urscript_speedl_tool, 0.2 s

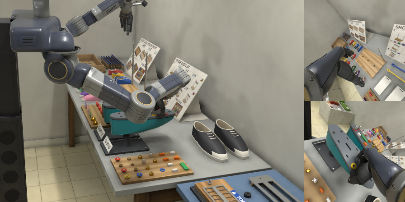R 45 603 1508, -3 100 3, -71 -4 71, 21, tips 17 21 107, 17 70 108, 7 43 74, -10 40 65, -22 40 58. L -115 325 2090, 0 100 0, -1 0 -100, 96, tips 15 12 123, 21 -106 124, 4 -106 125, -13 -107 122, -28 -104 102. Base. Camera 753, 2 33 94, 100 -6 0

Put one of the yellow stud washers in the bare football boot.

speedl(in_tool([0.008, -0.002, -0.067, 0.00, 0.00, 0.00]), a=5) # right
rq_move(205) # right
set_thumb([0.001, 0.015, -0.002]) # right
set_index([0.000, 0.000, 0.000]) # right
set_middle([0.000, 0.000, 0.000]) # right
set_ring([0.000, 0.000, 0.000]) # right
set_little([0.004, -0.005, 0.004]) # right
speedl(in_tool([0.000, 0.000, 0.000, 0.00, 0.00, 0.00]), a=5) # left
rq_move(0) # left
set_thumb([0.000, 0.000, 0.000]) # left
set_index([0.000, 0.000, 0.000]) # left
set_middle([0.000, 0.000, 0.000]) # left
set_ring([0.000, 0.000, 0.000]) # left
set_little([0.000, 0.000, 0.000]) # left
set_base([0.000, 0.000, 0.00])
